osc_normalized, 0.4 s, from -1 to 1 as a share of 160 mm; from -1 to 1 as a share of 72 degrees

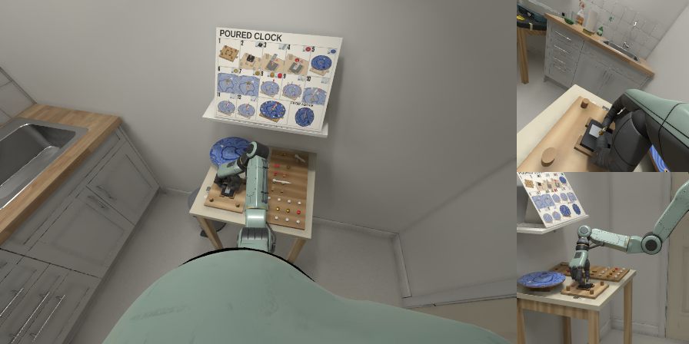R 624 -36 34, -13 11 -99, 52 85 2, 6, tips 22 37 129, 24 71 131, 8 54 76, -13 51 67. Base. Head -17 53. Camera 101 -22 822, 58 -18 -80, -30 -96 0

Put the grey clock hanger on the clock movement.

[0.000, 0.000, -0.038, 0.000, 0.000, 0.000, 1.00, 0.000, 0.000, 0.000, 0.000, 0.000, 0.000, 0.000, 0.000, 0.000, 0.000, 0.000, 0.000, 0.000, 0.000, 0.000, 0.000, 0.000]
